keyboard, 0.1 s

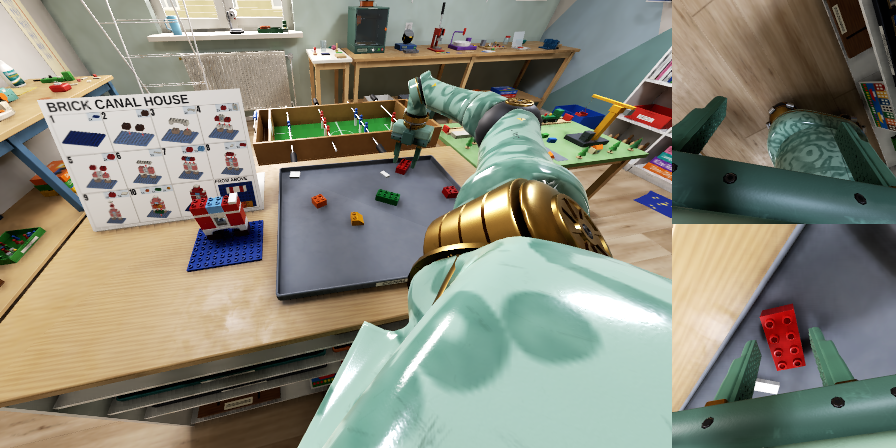R 229 393 668, -1 100 -1, 85 1 -52, 50. L -350 562 -144, 0 100 0, 53 0 85, 110. Base. Head -58 46. Camera 1228, 0 72 69, 100 0 0

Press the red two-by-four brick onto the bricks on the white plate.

R> f2
